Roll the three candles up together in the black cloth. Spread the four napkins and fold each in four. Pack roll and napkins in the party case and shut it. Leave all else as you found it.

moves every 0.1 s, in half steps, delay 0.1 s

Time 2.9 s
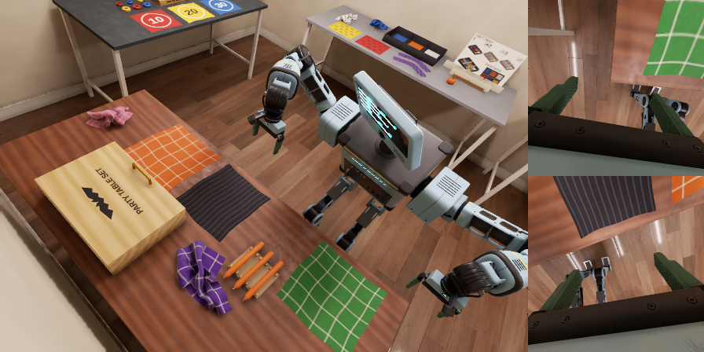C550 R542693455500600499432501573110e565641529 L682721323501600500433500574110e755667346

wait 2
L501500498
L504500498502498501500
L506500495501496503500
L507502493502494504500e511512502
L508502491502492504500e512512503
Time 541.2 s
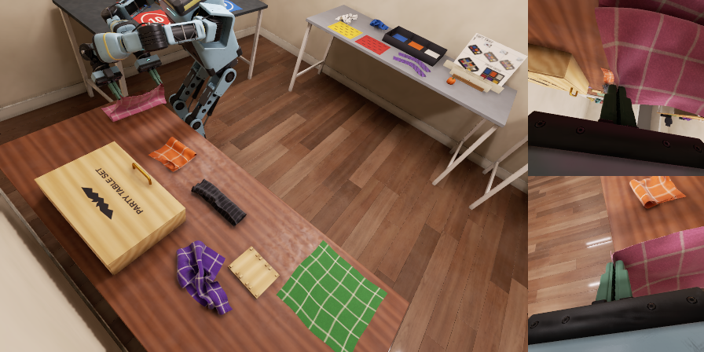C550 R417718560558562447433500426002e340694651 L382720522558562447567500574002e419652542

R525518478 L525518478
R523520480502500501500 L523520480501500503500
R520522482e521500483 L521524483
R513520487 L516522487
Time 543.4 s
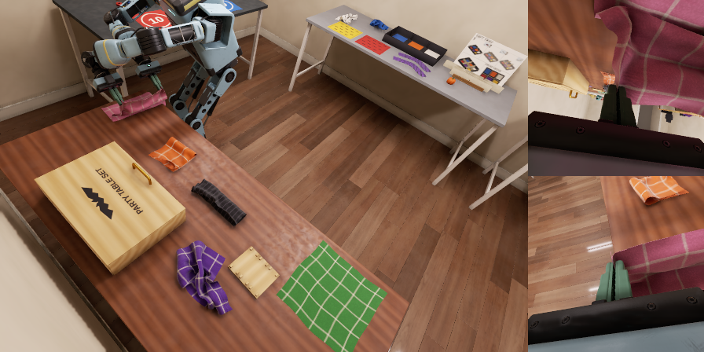C550 R415726561561557445433500426002e339700657 L381727523561557445567499574002e414659546

R480510518496500495500 L479510517495502497500
R480512518 L480512518498500496500e472512527
R480514518497500498500 L482514516498500496500
R482514516497500498500 L480514515497500498500
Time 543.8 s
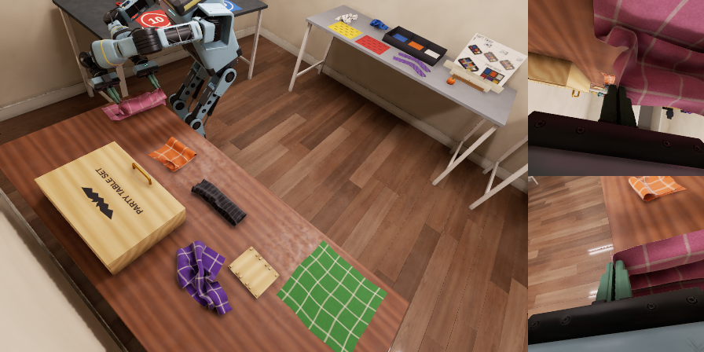C550 R411728564562554443432500426002e336703661 L377729526562554444567499574002e410661550

R483516515498500496500 L483516515
R483518515 L483518515498500499500
R483520515498500499500 L483520515
R485518514498500499500 L483518515497500498500
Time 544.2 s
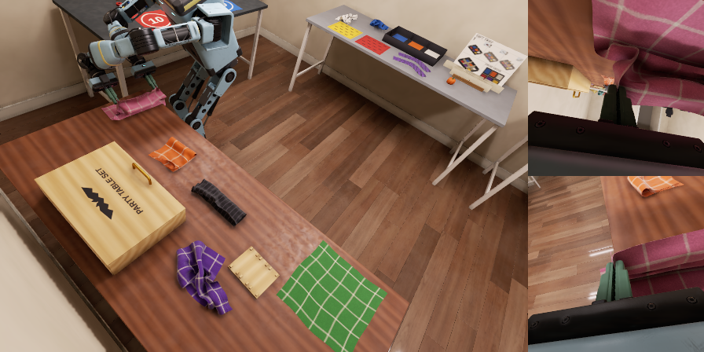C550 R407731568563552442432500426002e334705667 L373733530563552443567500574002e405666555

R487518513 L487516513
R488514511498498499500 L489514509
R490510508 L491510506
R495506504 L494506505499500497500
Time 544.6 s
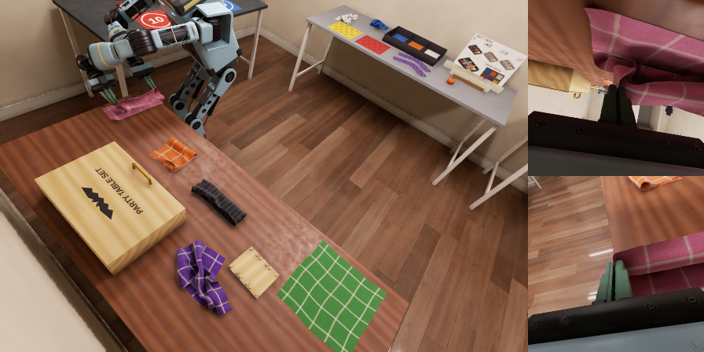C550 R404735571564551442433500426002e333707671 L370736532564551442567500574002e402670560

Re498496503
L500502500500500500500
hold
hold
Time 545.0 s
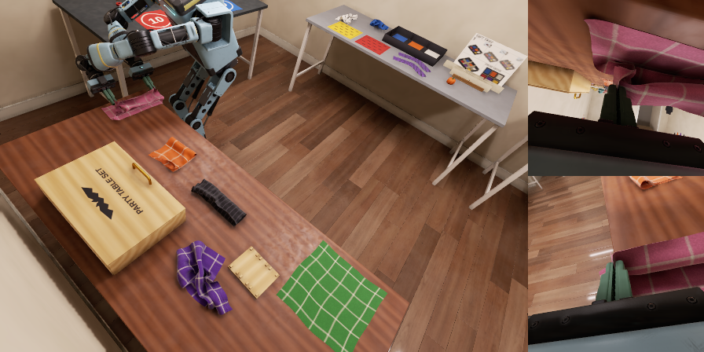C550 R403736571564551442433500426002e332707672 L369737533564550442567500574002e401671561

hold
R501492498 L501492498
R502484497502500501500 L504484498502500501500
R506474495503500502500 L506474495504500505500
